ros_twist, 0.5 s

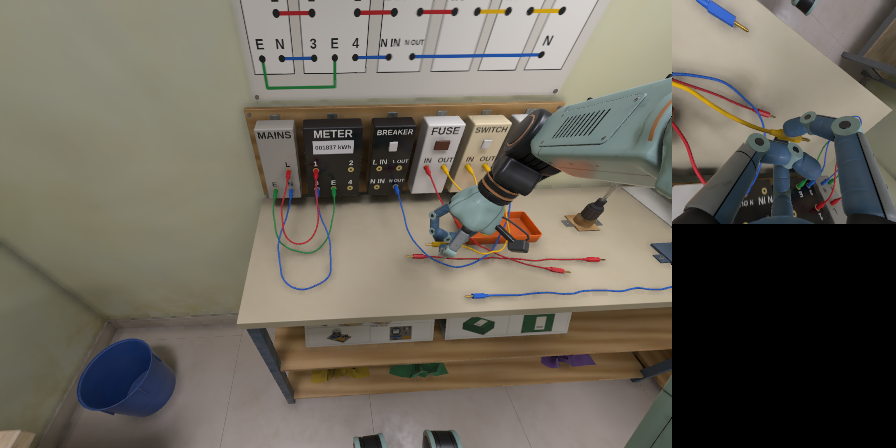R 420 -30 101, 2 33 -94, 0 94 33, 18, tips 0 28 102, 11 2 131, -11 2 131. Base. Camera 75 206 535, 70 -4 -72, -6 -100 0

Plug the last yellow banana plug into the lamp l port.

twist: {linear: {x: 0.022, y: -0.123, z: 0.089}, angular: {x: -0.03, y: -0.02, z: -0.71}}
gripper: {position: 0.003}
thumb: {thumb_x: 0.000, thumb_y: 0.000, thumb_z: 0.000}
index: {index_x: 0.000, index_y: 0.000, index_z: 0.000}
middle: {middle_x: 0.000, middle_y: 0.000, middle_z: 0.000}
cmd_vel: {linear: {x: 0.000, y: 0.000}, angular: {z: 0.000}}
